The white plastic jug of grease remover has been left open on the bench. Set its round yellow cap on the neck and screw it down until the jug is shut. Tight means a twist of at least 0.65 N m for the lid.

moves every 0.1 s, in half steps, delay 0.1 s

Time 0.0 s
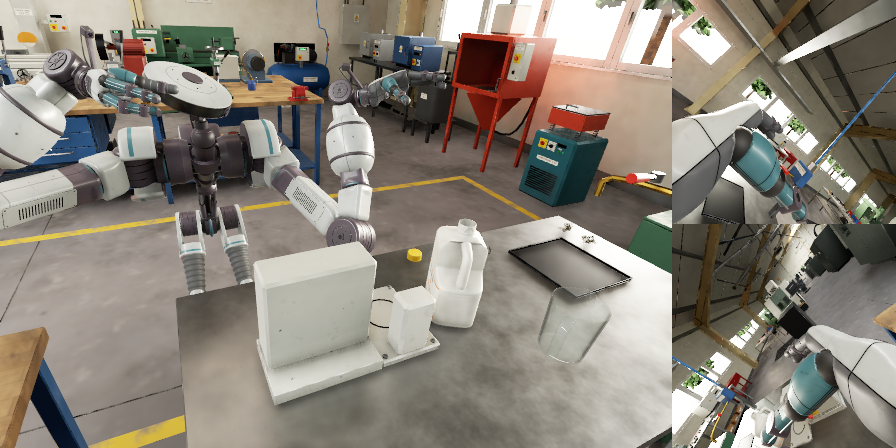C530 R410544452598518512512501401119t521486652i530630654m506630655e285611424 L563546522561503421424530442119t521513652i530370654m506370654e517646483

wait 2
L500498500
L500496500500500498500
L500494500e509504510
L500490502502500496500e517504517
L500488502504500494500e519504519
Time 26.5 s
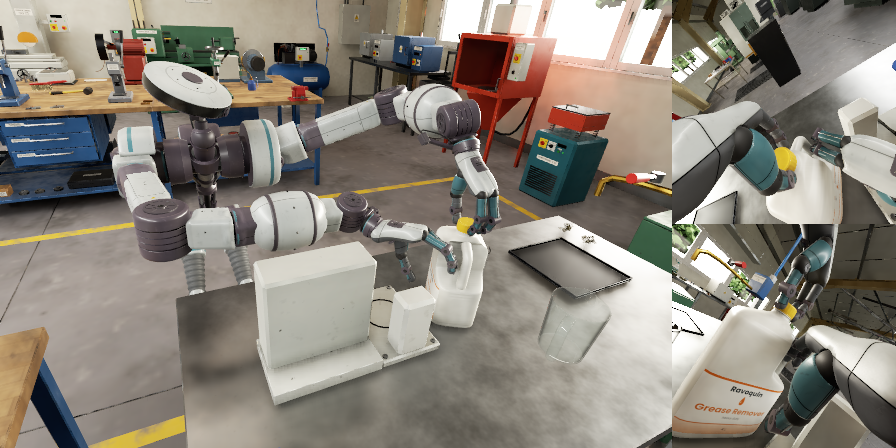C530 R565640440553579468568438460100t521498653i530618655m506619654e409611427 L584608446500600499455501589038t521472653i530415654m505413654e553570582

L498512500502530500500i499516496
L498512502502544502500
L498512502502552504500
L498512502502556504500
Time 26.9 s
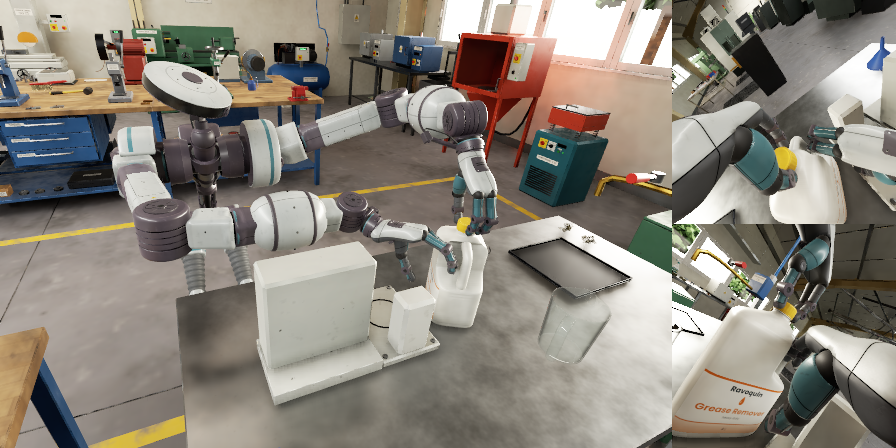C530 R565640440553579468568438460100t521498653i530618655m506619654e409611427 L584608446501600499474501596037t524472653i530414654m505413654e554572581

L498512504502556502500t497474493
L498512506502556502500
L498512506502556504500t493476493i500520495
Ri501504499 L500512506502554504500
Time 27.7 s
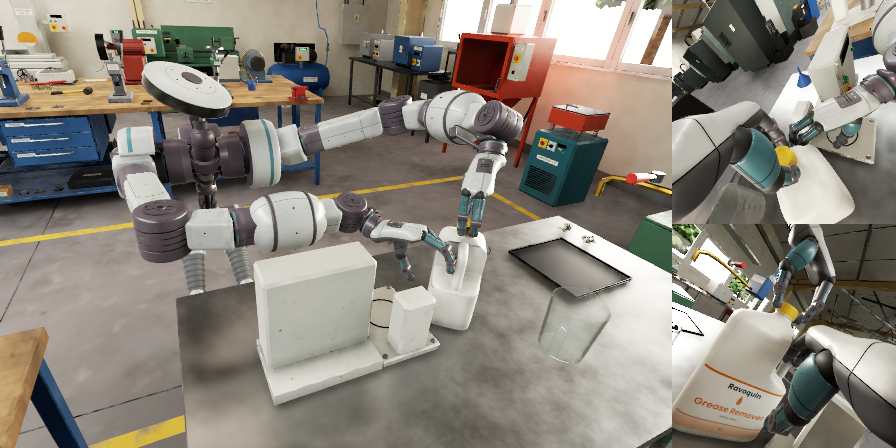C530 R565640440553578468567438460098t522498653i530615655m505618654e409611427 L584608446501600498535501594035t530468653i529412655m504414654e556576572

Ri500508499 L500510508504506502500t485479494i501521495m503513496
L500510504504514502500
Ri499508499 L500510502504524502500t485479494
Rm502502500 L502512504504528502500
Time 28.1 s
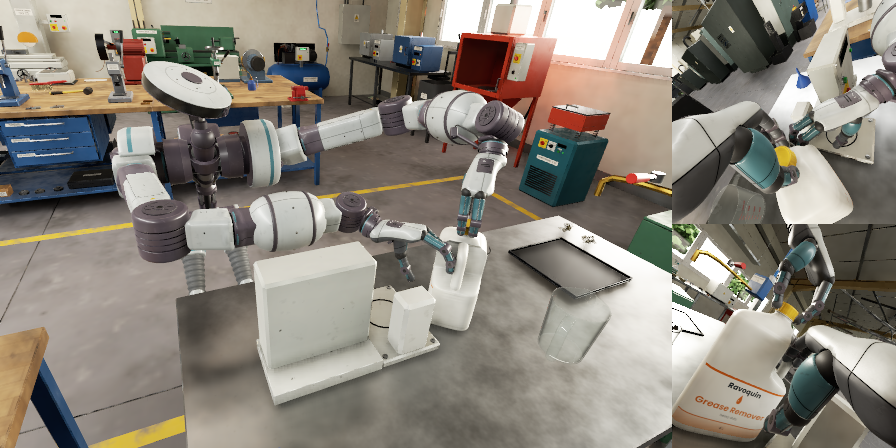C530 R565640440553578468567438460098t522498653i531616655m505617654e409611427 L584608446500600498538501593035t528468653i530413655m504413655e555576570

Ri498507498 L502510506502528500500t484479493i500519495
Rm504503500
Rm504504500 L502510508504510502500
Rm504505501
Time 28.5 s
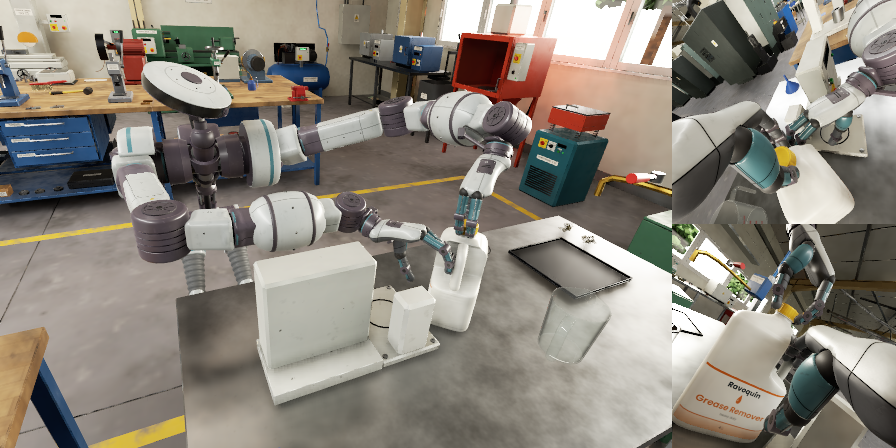C530 R564640440554578468567437460098t522498653i531618654m504615654e409611427 L584608445501600498550501587035t528468653i530413655m504413655e555575566

Rm504506501
Ri498504499m504507501 Lt495485496i500514497m502511497
Ri498503500m503508501 L500508508504502502500t496495499i500504499m501504499
Ri498502500 L500504508504496502500t501500500i500499500m500501500
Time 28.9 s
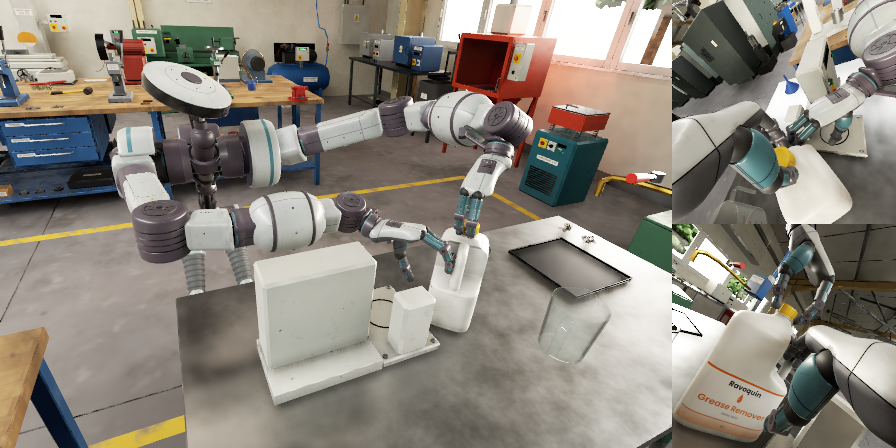C530 R564640440554578468567437460099t522498653i530621654m506615655e409611427 L584608445501600498550501586035t527468653i531414655m504412655e555575566

Ri498500500m502508500 L500502510t500501500m501500500
Rm501507499 L500496510502500500500t501502500i500499500m501501500
R496492504i501497501m500506499 L498490508502502500500m501502500
R490480509i502496501m499505499 L498480506502504500500t500504500i500499499m501500499
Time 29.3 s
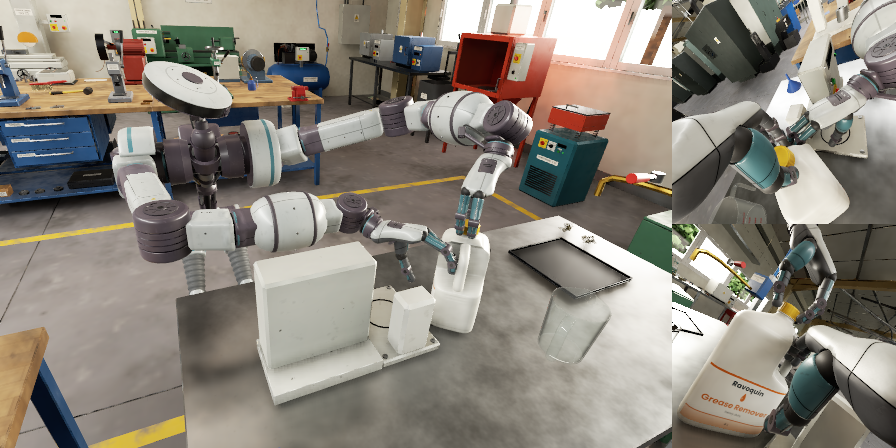C530 R565641439553578468567438460102t522498653i528622654m508619655e409611427 L585607445500600499548501588039t528469653i531410655m503408655e555575567

R477462515m499502500 L496460506502506500500t498508500i499497499m502498498
R465448522m498497500 L494440510498508498500t496511500i499492499m502496497
R457438526m498495500 L483436517491506490500t495513500i499489500m503496497
R459436528 L475448523485504481500t496512500i500490500m502492499
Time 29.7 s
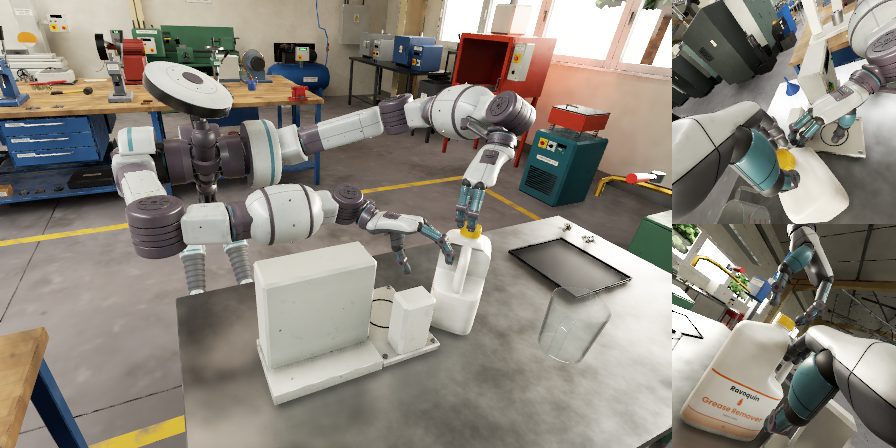C530 R561634442553579468567438460102t522498653i530618655m507623655e406606426 L584600446501600498551501586051t526476653i530405654m504403654e554572565

R469452520 L471462527481502475500m501494501
R481470513m500499500 L471472527479502475500
R492488506m500499500 L471478525477502475500t499502500
L471480525477500477500
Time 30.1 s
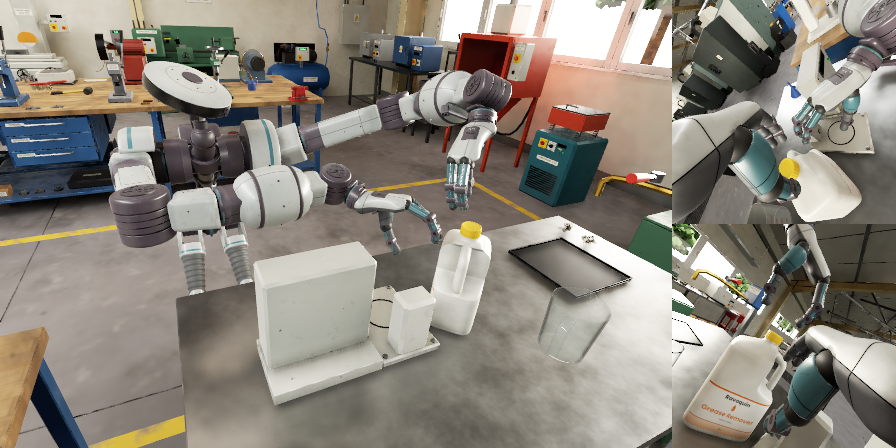C530 R554623446553578468568438460100t522498653i530618655m506619654e402600424 L579591451518597485553503585071t522487653i530396654m506395654e555574579

L473480525479500479500
L475480521481500481500
L481486515487502485500
L488492509493502490500
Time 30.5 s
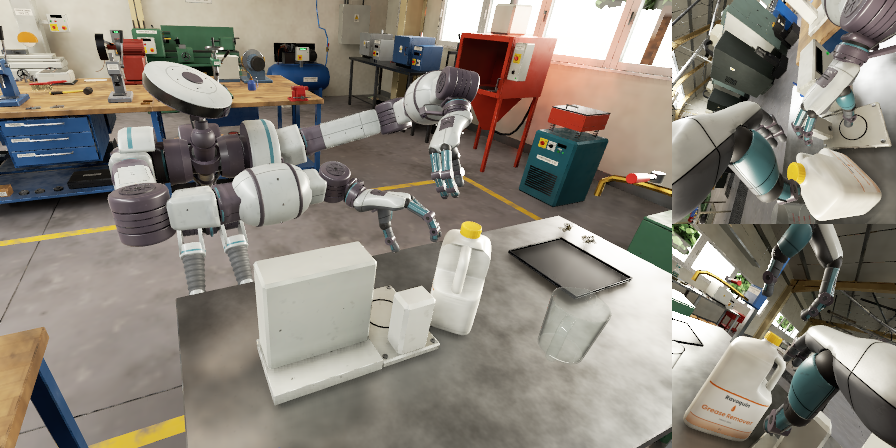C530 R554623447553579468568438460100t522498653i530618655m506619654e402599424 L574586455534589470554508584073t522489653i530396654m506395654e555582593

L496498504496500496500
hold
L500500500
hold
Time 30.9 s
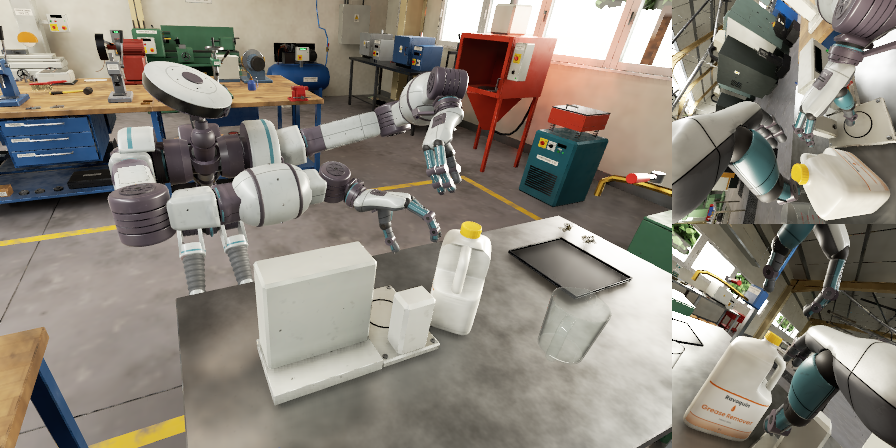C530 R554623447553579468568438460100t522498653i530618655m506619654e402599424 L573585457538586467554508584073t522489653i530396654m506395654e555585596

hold
hold
hold
hold
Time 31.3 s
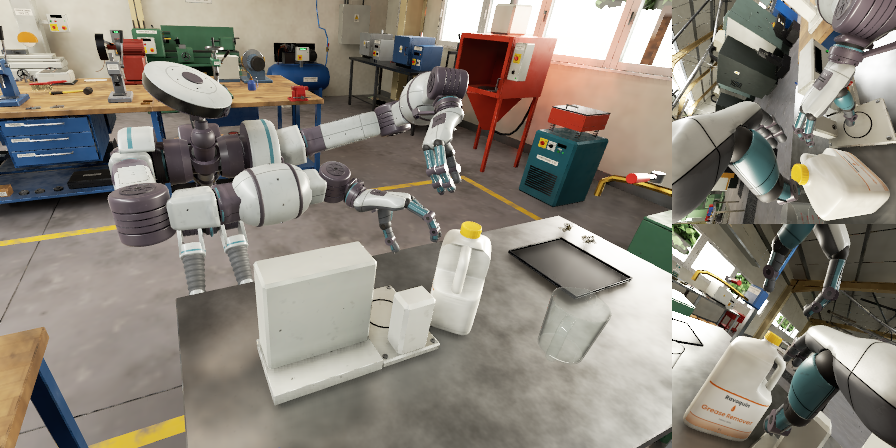C530 R554623447553579468568438460100t522498653i530618655m506619654e402599424 L573585457538586467554508584073t522489653i530396654m506395654e555584596

hold
hold
hold
hold
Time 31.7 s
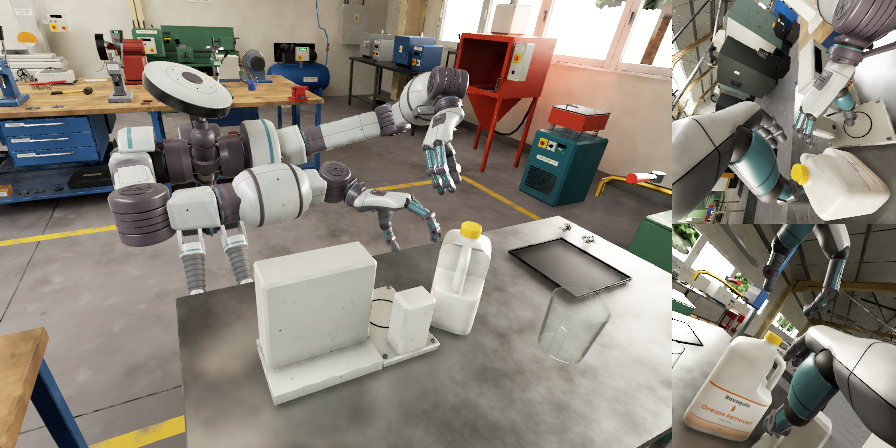C530 R554623447553579468568438460100t522498653i530618655m506619654e402599424 L573585457538587467554508584073t522489653i530396654m506395654e555584596

hold
hold
hold
hold
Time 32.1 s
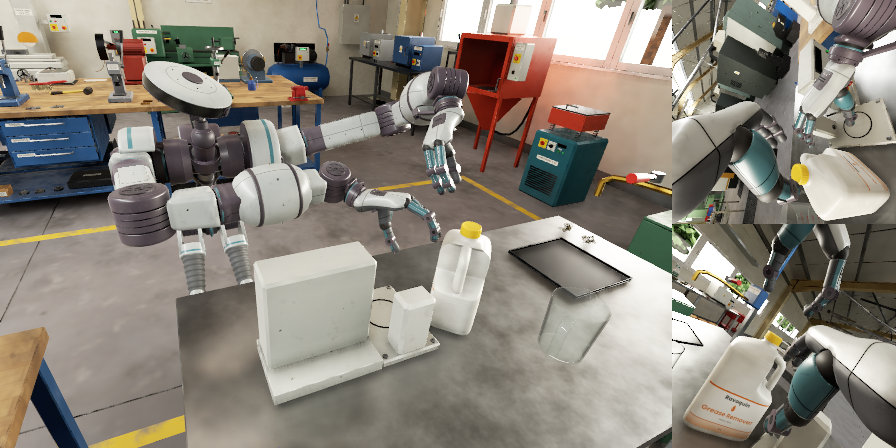C530 R554623447553579468568438460100t522498653i530618655m506619654e402599424 L573585457538587467554508584073t522489653i530396654m506395654e555584596

done
